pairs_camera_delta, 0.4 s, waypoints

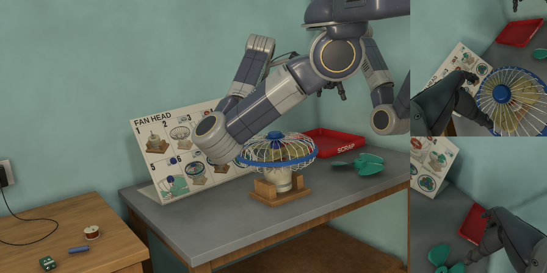R 439 -143 1476, 12 96 26, -48 -17 86, 72, tips 15 -12 123, 15 105 124, 7 44 75, -10 40 66, -22 39 60. L 163 -58 1251, 12 96 26, 15 24 -96, 96, tips 15 12 123, 23 -106 124, 6 -106 125, -10 -40 66, -22 -39 59. Base. Camera 541, -12 -96 -25

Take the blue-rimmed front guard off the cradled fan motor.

R: grip=-1 thumb thumb_x=+0 thumb_y=+0 thumb_z=+0 index index_x=+0 index_y=+0 index_z=+0 middle middle_x=+0 middle_y=+0 middle_z=+0 ring ring_x=+0 ring_y=-1 ring_z=+1 little little_x=+0 little_y=+0 little_z=+0 | L: position x=+23 y=+7 z=+7 grip=-18 thumb thumb_x=+0 thumb_y=-13 thumb_z=+1 index index_x=+0 index_y=+16 index_z=+1 middle middle_x=+0 middle_y=+13 middle_z=+0 ring ring_x=+0 ring_y=-1 ring_z=+0 little little_x=+0 little_y=+1 little_z=+0 | base forward=+0 left=+0 turn_left=+0.0
